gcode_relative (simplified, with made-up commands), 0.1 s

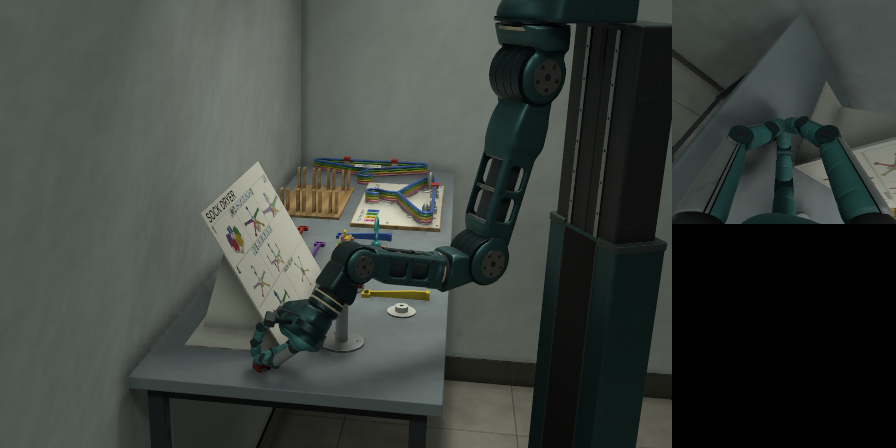R 570 14 869, 58 -47 -66, -29 -88 37, 0, tips 0 -6 153, 7 4 153, -6 4 153. Base. Camera 808 1289 1528, -27 -91 -30, -96 28 1

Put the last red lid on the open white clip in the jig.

G91 G1 X-0.1 Y0.0 Z5.9 A0.4 B0.3 C0.0 S0.0
